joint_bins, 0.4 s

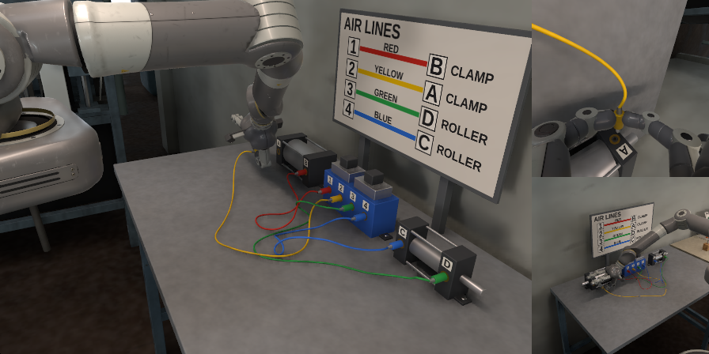R joints 21 85 57 85 -83 19 -23, 721 325 64, 31 58 -75, 14 76 64, 7, tips 0 -18 157, 30 126 155, 0 12 160, -30 123 158. Torso joints 930. Base. Camera 0 -684 560, 54 72 -43, 80 -60 0

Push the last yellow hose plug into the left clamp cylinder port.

122 145 138 102 141 140 96 0 128 128 128 128 128 128 128 128 128 128 128 128 128 128 128 128
